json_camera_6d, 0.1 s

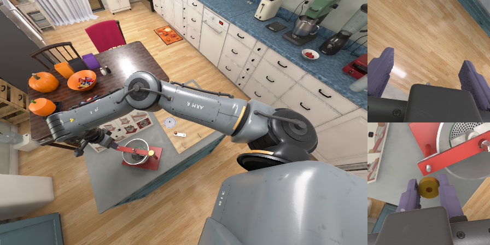R -376 118 645, 1 45 89, 91 36 -19, 29. L -369 445 234, 0 45 89, 45 -79 41, 94. Base. Head -63 63. Camera 1741, 0 -45 -89
{"right": {"position": [-0.376, 0.118, 0.645], "rotation": [0.405, -0.818, 0.409, 0.914, 0.359, -0.187], "gripper": 0.029}, "left": {"position": [-0.369, 0.445, 0.234], "rotation": [-0.892, -0.403, 0.205, 0.452, -0.794, 0.405], "gripper": 0.094}, "base": [0.000, 0.000, 0.000], "head": [-1.101, 1.101]}

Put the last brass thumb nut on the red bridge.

{"right": {"position": [-0.375, 0.119, 0.649], "rotation": [0.407, -0.817, 0.408, 0.914, 0.362, -0.186], "gripper": 0.000}, "left": {"position": [-0.369, 0.445, 0.234], "rotation": [-0.892, -0.403, 0.205, 0.452, -0.795, 0.404], "gripper": 0.094}, "base": [0.000, 0.000, 0.000], "head": [-1.099, 1.100]}
